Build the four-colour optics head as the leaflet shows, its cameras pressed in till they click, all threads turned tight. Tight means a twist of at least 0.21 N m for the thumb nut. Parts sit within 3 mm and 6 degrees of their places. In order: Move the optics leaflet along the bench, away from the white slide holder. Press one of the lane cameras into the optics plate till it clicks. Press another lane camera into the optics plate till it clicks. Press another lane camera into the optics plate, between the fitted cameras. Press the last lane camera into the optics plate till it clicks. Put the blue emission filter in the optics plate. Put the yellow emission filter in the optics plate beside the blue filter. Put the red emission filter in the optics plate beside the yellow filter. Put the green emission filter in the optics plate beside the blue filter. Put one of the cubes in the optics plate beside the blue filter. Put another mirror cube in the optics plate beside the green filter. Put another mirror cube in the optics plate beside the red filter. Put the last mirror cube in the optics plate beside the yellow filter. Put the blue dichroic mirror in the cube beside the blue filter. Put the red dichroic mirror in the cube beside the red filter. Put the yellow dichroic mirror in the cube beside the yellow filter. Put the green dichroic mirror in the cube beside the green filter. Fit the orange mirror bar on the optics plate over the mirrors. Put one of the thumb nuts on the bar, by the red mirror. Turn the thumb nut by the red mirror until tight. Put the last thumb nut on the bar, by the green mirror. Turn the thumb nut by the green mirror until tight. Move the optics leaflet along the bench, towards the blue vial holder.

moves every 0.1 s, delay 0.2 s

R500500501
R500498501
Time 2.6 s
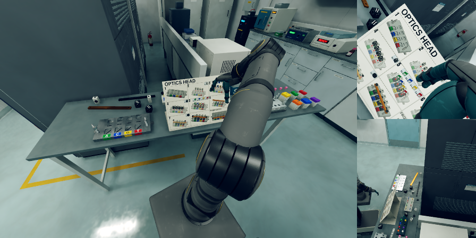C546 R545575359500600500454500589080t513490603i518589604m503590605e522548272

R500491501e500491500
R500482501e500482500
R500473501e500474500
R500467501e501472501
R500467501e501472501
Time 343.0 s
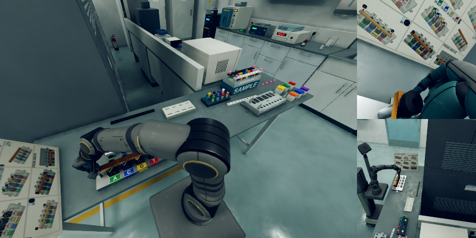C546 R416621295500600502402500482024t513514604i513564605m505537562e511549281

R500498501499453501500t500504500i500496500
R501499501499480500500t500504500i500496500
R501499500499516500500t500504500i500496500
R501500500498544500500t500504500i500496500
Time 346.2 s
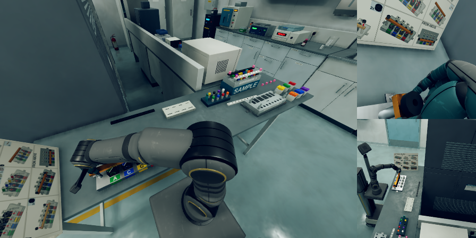C546 R416621294500600501402500522024t513514604i512565605m505536562e515549277

R498498501500439501500t500505500i501495500
R498498500499434501500
R499499501499438500500i500495500
R500499501499458500500t500504500i500495500
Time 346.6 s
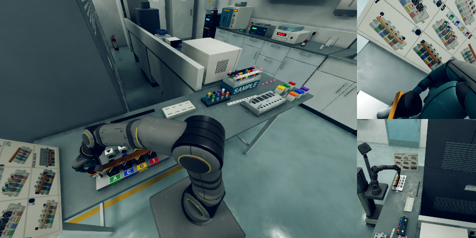C546 R415621294499600502412500452020t513516604i513562605m505536562e508551285

R501499502499479500500t500504500i500495500
Rt499504500i500495500
Rt499502499i500497499
Rt500511497i502487496m500500499
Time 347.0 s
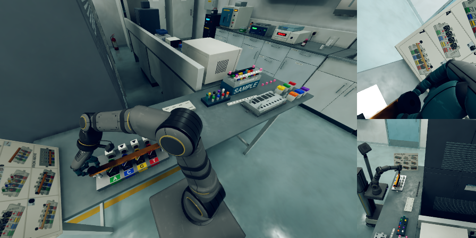C546 R415621295498600501435500424015t513520605i513558606m505536562e502554291

Rt502521493i504478492m500500497
Rt502525491i504474490
R501499500m500500497
R502499499m500500497
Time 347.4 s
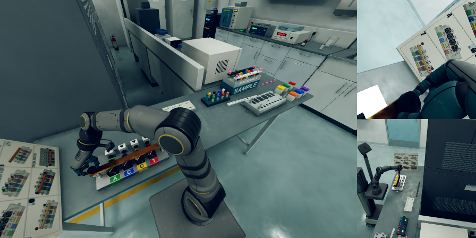C546 R415621295498600501435499424012t513522604i514557605m505537560e502554292

Rt506524491i498475489
Rt509524491m500500497
hold
Rt511524491m500500497
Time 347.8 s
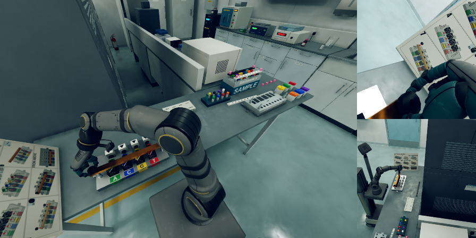C546 R415621294498600500435499424010t508523603i518555605m505537557e502554291

hold
R501499500500501500500
R501499500500518500500
R502499500499540500500t508525490i502476490m500501499
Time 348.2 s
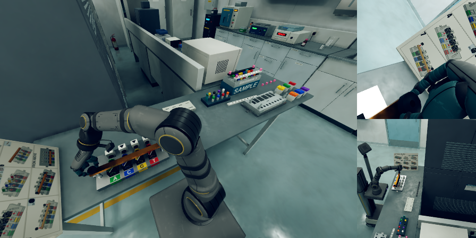C546 R415621294498600501435499424012t512522604i515556605m505537554e502554291

R502499500499558500500
R502499500499564500500
R502499500499562501500
R502499499499555502500
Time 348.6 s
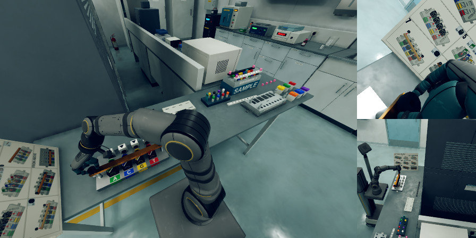C546 R415621295500600501406500467012t515522604i512556605m505537553e510550283

R502499498499550502500
R501499498499547501500t502524491
R500499498500547501500
R500498498500549501500
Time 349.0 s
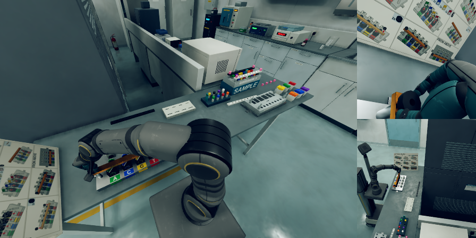C546 R416621295500600500404500526012t516523604i512557605m505538553e515549276

R499498499500553502500
R499498499500561502500
R499498499500567501500
R499498500501571501500
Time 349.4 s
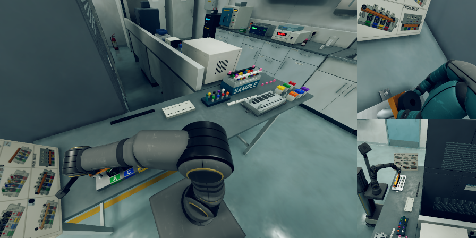C546 R416621294499600499435500576012t515523604i512557605m505538553e510549277

R499498500501573501500t502513497i502485496
R499498500500573501500t500501500i500499500
R499498500500552500500t501500500i500501500
R500499500501509500500t501499500i500502500
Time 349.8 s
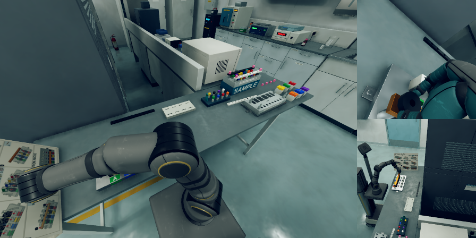C546 R415621294498600500500500600013t514522604i512557605m505538553e492556280

R501499500501467499500t501498500i500501500
R502499501501440500500t501497500i500502500
R502499501501430500500t500493500i501506500m500499503
R501500501502428500500t499494500i501507499m500499506
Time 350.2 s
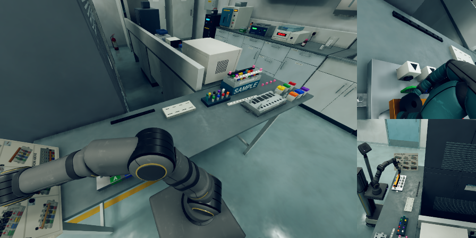C546 R415621294498600500508500600016t514520604i512560606m505538553e495555280

R502500500502431500500i500504499m500499506
R502500500501438500500i500501500m500500505
R501499501501444500500t499499500m500500504
R500498502500449501500
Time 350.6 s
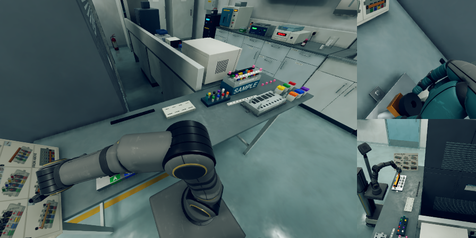C546 R415621294499600500434499575024t514514604i513566605m505536559e511549277

R499498503500452501500i500499500
R499498503500455501500
R499498503500453501500m500500501
R499498502500448501500
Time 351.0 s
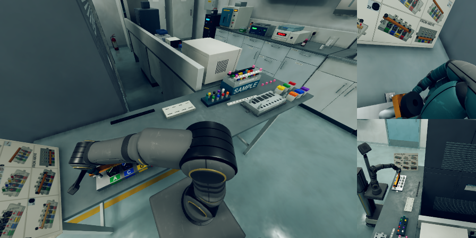C546 R416621294500600501403500525024t513514604i513565605m505536562e515549277

R499498501500441501500t499502500i500497500
R499498500500435501500t499505500i500495500
R499498501500434501500
R500499502499451501500t500504500i500495500
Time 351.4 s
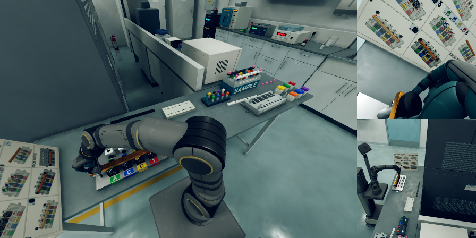C546 R415621294500600502406500466023t513514604i513564605m505536563e509550284

R501500502499476500500t500503500i500495500
R501500500499513500500t500503500i500495500
R501500500499542500500t500504500i501500500
R501499500499559500500t501503500i501496499
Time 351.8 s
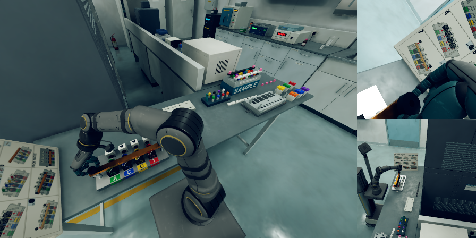C546 R415621294498600501433500426016t512519604i513559605m505536563e504553290

R502499501499564501500t502512497i502487496m500500498
R501499501499560501500t503521493i503478492m500500497
R501499501499554502500t503524491i504474490
R501498500499549502500m500500497
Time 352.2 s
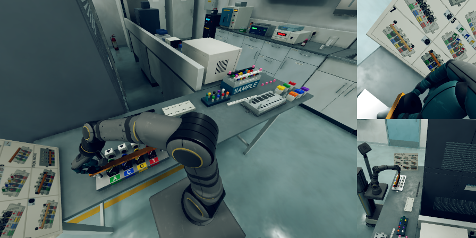C546 R415621294500600501401500488012t512522604i514557605m505536561e513549280

R500498500499547501500m500500497
R500498500500547501500t502522492i505473489
R500498501500549501500m500500497
R500498501501555501500
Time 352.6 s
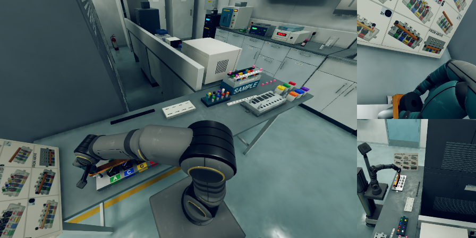C546 R416621294500600499406500535011t512523603i512557605m506536558e515549276

R500498501500562501500
R500498501500569501500m500500498
R500498501501572501500t504521493i502474490m500500498
R500498501501573500500t502510497i500487496m500500499
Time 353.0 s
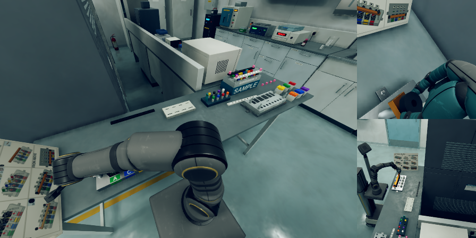C546 R415621294499600499454501589011t511523604i515557605m506536555e505551278

R500498501500573500500t501500500i499501500m500500501
R501498501500544500500t502500500i498502500
R501498500501500500500t502499500i500502500
R502498501502459499500t501499500i500502500
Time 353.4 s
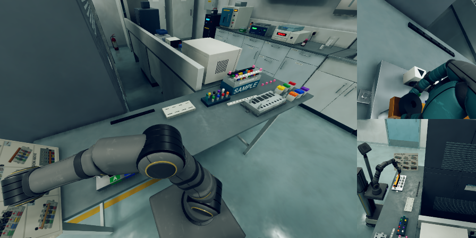C546 R415621294498600500524501597013t509521604i515558605m506536555e488559280

R502499501502437499500t501497500i500503500
R502499501502430499500t501493500i499506500m500500503
R501500500501428500500t502492500i499504500m500500505
R501499500501432500500t502495501m500500505
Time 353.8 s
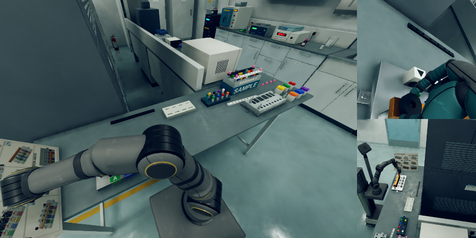C546 R415621294499600500474499597018t511518604i515562606m506536556e500552279

R501499500501439500500t501498501i499501500m500500504
R501499501501445500500
R500498502500450501500t500501500m500500502
R500498503500453501500
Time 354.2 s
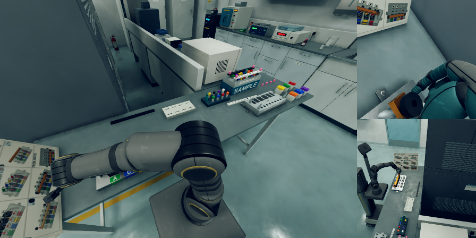C546 R416621294500600500416500554025t512513605i513565606m506536561e513549276

R499498504500454501500
R499499503500452501500
R498498502500446501500
R499498501500440501500t500504500i499496500
